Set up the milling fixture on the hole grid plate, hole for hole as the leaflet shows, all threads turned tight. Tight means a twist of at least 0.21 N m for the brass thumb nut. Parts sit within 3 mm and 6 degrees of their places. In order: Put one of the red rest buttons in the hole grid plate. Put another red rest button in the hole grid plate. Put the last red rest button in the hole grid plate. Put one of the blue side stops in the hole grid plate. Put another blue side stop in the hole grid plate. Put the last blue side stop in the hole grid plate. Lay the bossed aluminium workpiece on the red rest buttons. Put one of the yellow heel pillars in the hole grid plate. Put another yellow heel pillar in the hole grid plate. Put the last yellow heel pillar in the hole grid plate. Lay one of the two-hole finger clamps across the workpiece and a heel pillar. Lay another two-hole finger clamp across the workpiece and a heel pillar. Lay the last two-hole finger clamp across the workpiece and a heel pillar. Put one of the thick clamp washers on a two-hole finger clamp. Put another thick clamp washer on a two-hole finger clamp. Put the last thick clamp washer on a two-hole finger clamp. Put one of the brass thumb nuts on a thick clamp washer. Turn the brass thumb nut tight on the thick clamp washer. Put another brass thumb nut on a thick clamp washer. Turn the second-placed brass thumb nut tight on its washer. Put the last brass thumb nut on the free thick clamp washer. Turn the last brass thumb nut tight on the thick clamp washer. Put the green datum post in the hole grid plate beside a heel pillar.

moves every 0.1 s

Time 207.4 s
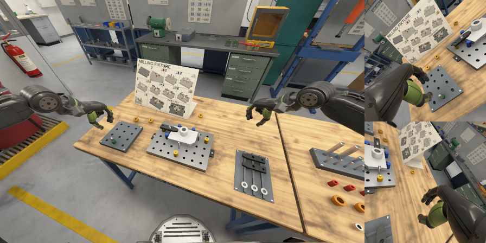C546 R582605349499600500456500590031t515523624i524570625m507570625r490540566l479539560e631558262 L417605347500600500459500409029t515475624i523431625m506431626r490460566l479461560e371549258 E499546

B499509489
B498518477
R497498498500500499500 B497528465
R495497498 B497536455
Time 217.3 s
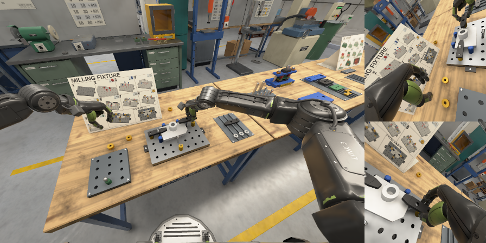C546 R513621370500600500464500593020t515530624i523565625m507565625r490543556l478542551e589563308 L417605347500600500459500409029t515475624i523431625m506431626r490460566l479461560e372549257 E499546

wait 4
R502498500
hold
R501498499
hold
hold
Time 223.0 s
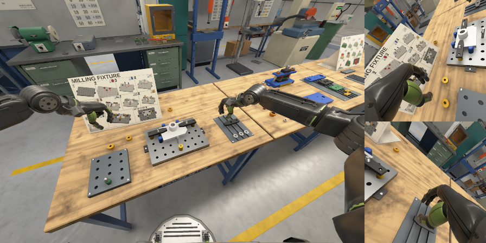C546 R563625379500600500463500593030t514524624i523570625m506569625r490541566l479539559e612563293 L417605347500600500459500409029t515475624i523431625m506431626r490460566l479461560e371549258 E499546

R545510506
R537514505
R524514504
R511514501
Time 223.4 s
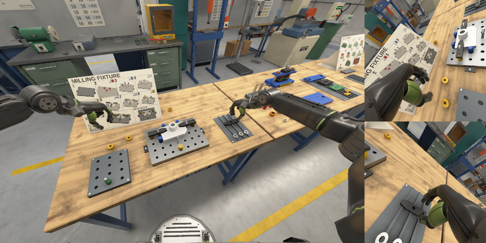C546 R579631382500600500463500593030t514524624i523570625m506569625r490541566l479539559e614567290 L417605347500600500459500409029t515475624i523431625m506431626r490460566l479461560e371549258 E499546

R503512499
R500508499
R499504499
hold
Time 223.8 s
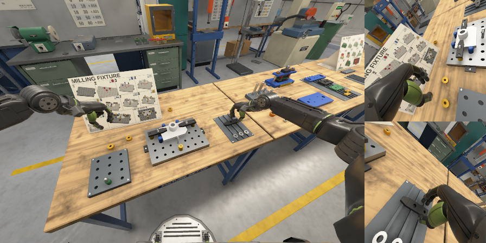C546 R579635382500600500463500593030t514524624i523570625m506569625r490541566l479539559e614569290 L417605347500600500459500409029t515475624i523431625m506431626r490460566l479461560e371549258 E499546

hold
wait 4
R499498499
hold
R500499499
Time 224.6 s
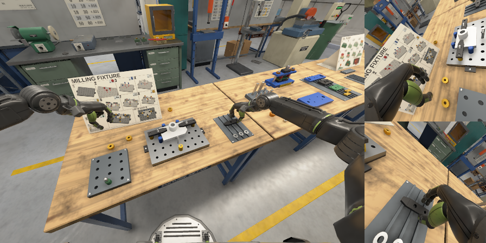C546 R579635382500600500463500593030t514524624i523570625m506569625r490541566l479539559e613569290 L417605347500600500459500409029t515475624i523431625m506431626r490460566l479461560e371549258 E499546

hold
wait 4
R501506500
R501513501
R501512500
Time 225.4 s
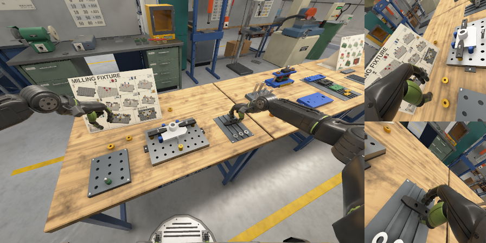C546 R579638382500600500463500593030t514524624i523570625m506569625r490541566l479539559e612570291 L417605347500600500459500409029t515475624i523431625m506431626r490460566l479461560e371549258 E499546

R501507499
R501503499
R500500499501500501500
Rm500501500
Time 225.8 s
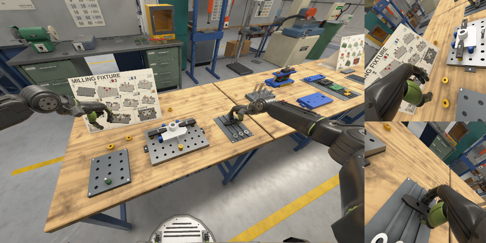C546 R580640383500600500463500593030t514524624i523570625m506569625r490541566l479539559e612571291 L417605347500600500459500409029t515475624i523431625m506431626r490460566l479461560e371549258 E499546

R500500499500500500500
hold
Rm500502501
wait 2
Rt501504500i500495500m500497501
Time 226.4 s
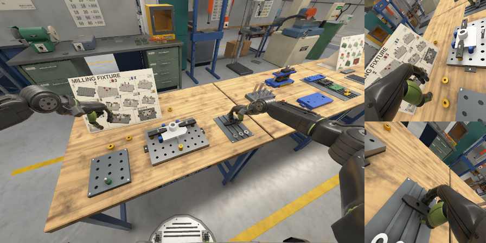C546 R579640383500600500463500593030t514524624i523570625m506569625r490541566l479539559e612572291 L417605347500600500459500409029t515475624i523431625m506431626r490460566l479461560e371549258 E499546

Rm500496501
Ri500495500
Rt500499500i500495500m500495500
Ri500499500m500495500
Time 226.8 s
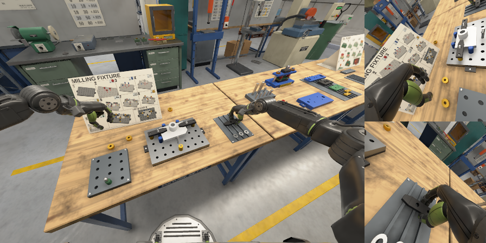C546 R579640383500600501463499593024t515526624i524565626m506565625r490541566l479539559e612571291 L417605347500600500459500409029t515475624i523431625m506431626r490460566l479461560e371549258 E499546

Rt501500500i500499500m500499500
Rt501511498i499496499m500497499r500500499l500500499
Rt502521494i499490497m500493497r500500497l500500498
Rt502527491i498487495m499490495l501500497
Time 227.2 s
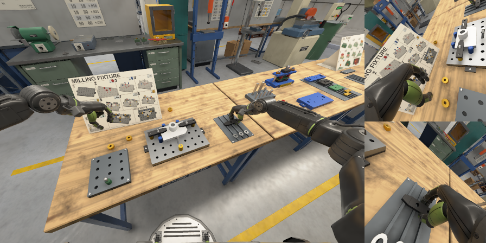C546 R579640383500600501463499593021t515527624i524563626m507564625r490541564l479539558e612571291 L417605347500600500459500409029t515475624i523431625m506431626r490460566l479461560e371549258 E499546

Rm499489495r500500497
R500497498i498486496r500500497l501501497
R501491498
R497483497500503500500m500489496r500500497l500500498
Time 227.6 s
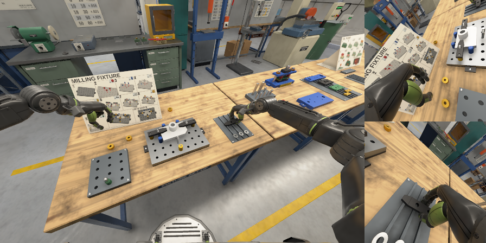C546 R579638382500600500464500593020t515528624i524563626m506563625r490541561l479540555e613571290 L417605347500600500459500409029t515475624i523431625m506431626r490460566l479461560e371549257 E499546

R491476494500509500500l500500498e505483498
R479474488500515500500r500501497l500500498
R467475482500518500500
R459480477500519500500r500501498l500501498
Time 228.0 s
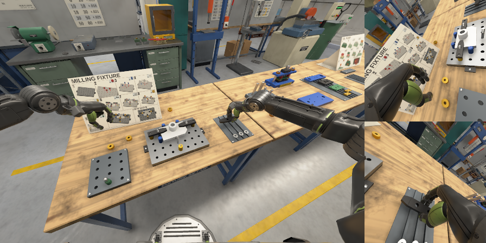C546 R568628376500600500486500599020t515528624i524563626m507564625r490541558l479540553e615564289 L417605347500600500459500409029t515475624i523431625m506431626r490460566l479461560e371549258 E499546

R455483475500519500500
R453485474500521501500
R452487474500526501500r499501499l500501499
R451487474500529501500e466498529
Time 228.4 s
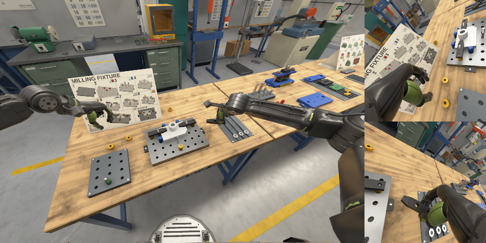C546 R548623365500600500521500598020t515528624i524563626m507564625r490542557l478541551e609564295 L417605347500600500459500409029t515475624i523431625m506431626r490460566l479461560e371549258 E499546

R451487473500530500500
R452487472500530500500
R451488472499530501500e444502529
R451489472499529501500e439492526
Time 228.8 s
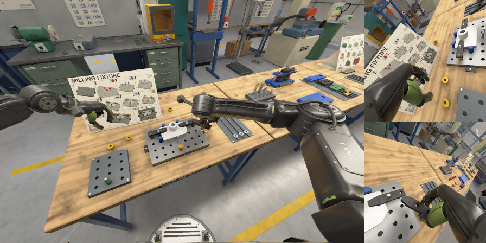C546 R527617353499600501562500579020t515528624i524563626m507564625r490542556l478541551e588563309 L417605347500600500459500409029t515475624i523431625m506431626r490460566l479461560e371549258 E499546

R452489472499526500500e438479521
R452490472499522500500e437475515 Le501500503
R454492473499521500500e439484508 Le500500501
R459497476499520500500e445498503
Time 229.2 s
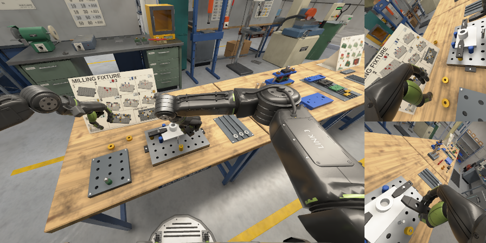C546 R506615342500600501585499553020t515528624i524563626m507564625r490542556l478541551e562556315 L417606347500600500459500409029t515475624i523431625m506431626r490460566l479461560e372549258 E499546

R468505480499519501500e455507500
R480510486499515501500e469506499
R492513493500509500500
R498511498
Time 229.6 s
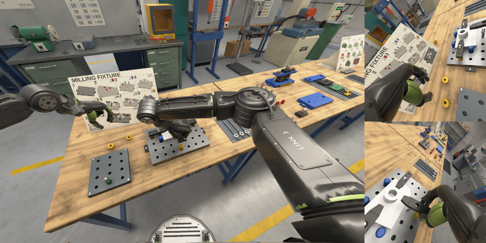C546 R499619337501600500593499536020t515528624i524563626m507564625r490542556l478541551e549558315 L418605347500600500459500409029t515475624i523431625m506431626r490460566l479461560e372549258 E499546

R500508499
R501504499500500501500
R501501499
hold
hold
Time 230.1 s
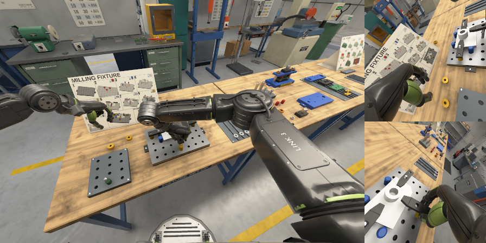C546 R498621338500600500593500536020t515528624i524563626m507564625r490542556l478541551e548560315 L418605347500600500459500409029t515475624i523431625m506431626r490460566l479461560e372549258 E499546

Rt504525492i498486495r500501499
hold
hold
R503498498
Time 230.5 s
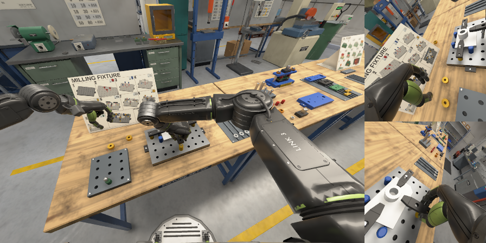C546 R498621337500600500593500536020t515528624i524563626m507563625r490543556l478542551e548560315 L417605347500600500459500409029t515475624i523431625m506431626r490460566l479461560e372549258 E499546

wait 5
R501499499
hold
hold
R501498499
hold
R502499499501500501500
